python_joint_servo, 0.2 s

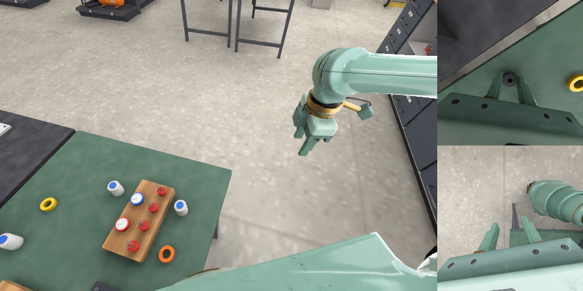R joints 93 68 -101 122 113 -97 10, 371 -302 221, 1 0 -100, -97 26 -1, 48. L joints 60 62 -93 48 119 -66 -164, 405 606 25, -1 0 -100, 27 -96 -1, 30. Torso joints 450. Base. Camera 106 -17 630, 59 -14 -79, -23 -97 0
right.servo_j([1.629, 1.181, -1.764, 2.137, 1.979, -1.685, 0.168])
right.gripper.move(0.048)
left.servo_j([1.056, 1.085, -1.627, 0.830, 2.081, -1.160, -2.858])
left.gripper.move(0.030)
torso.move(0.450)
base.move(0.000, 0.000, 0.000)

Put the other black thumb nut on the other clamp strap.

right.servo_j([1.629, 1.181, -1.764, 2.136, 1.979, -1.684, 0.167])
left.servo_j([1.121, 1.169, -1.643, 1.029, 2.011, -1.198, -2.705])
left.gripper.move(0.021)
